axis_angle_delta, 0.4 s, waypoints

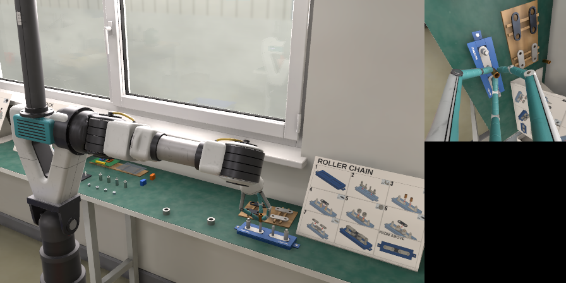R 483 -507 80, 34 -12 -93, 60 -74 32, 13, tips 0 -13 199, 10 6 199, -12 7 199. Base. Camera -847 -948 893, 84 41 -35, 44 -90 1

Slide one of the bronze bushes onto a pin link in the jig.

position: -0.1 -0.1 -0.6; gripper: 0.0; thumb: 0.0 0.3 0.0; index: -0.5 -0.2 -0.1; middle: 0.5 -0.3 -0.2
base: 0.0 0.1 0.0
